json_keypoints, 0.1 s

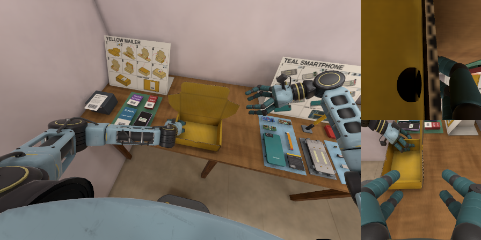R 555 -188 219, 1 82 -58, 100 -2 0, 60, tips 18 -38 131, 19 38 131, -19 39 131, -19 -37 131. L 505 122 28, 72 3 -70, -3 100 0, 3, tips 19 5 128, 19 -14 127, -19 -14 128, -19 5 129. Base. Head 12 55. Camera 131 22 628, 56 12 -82, 21 -98 0
{"right": {"points": [553.1, -285.4, 288.8, 514.6, -186.9, 219.4, 594.7, -188.3, 219.3], "thumb": [18.4, -37.9, 130.8], "index": [18.6, 38.3, 131.0], "middle": [-18.6, 38.8, 130.8], "ring": [-18.6, -37.5, 130.7]}, "left": {"points": [419.4, 119.1, 111.6, 504.9, 133.5, 27.9, 505.7, 110.7, 27.8], "thumb": [18.7, 5.1, 127.7], "index": [18.6, -13.9, 127.0], "middle": [-18.6, -14.2, 128.2], "ring": [-18.6, 4.6, 128.8]}, "base": [0.0, 0.0, 0.000], "head": [0.209, 0.959]}

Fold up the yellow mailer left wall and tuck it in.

{"right": {"points": [553.6, -285.2, 288.7, 515.1, -186.8, 219.2, 595.3, -188.1, 219.1], "thumb": [18.4, -37.6, 130.8], "index": [18.6, 38.0, 131.0], "middle": [-18.6, 38.9, 130.8], "ring": [-18.6, -38.0, 130.8]}, "left": {"points": [419.5, 120.4, 108.0, 506.7, 133.2, 25.9, 507.3, 113.3, 25.9], "thumb": [18.5, -13.9, 115.7], "index": [18.6, 11.0, 113.0], "middle": [-18.6, 17.5, 107.4], "ring": [-18.6, -28.1, 102.6]}, "base": [0.1, 0.2, 0.000]}
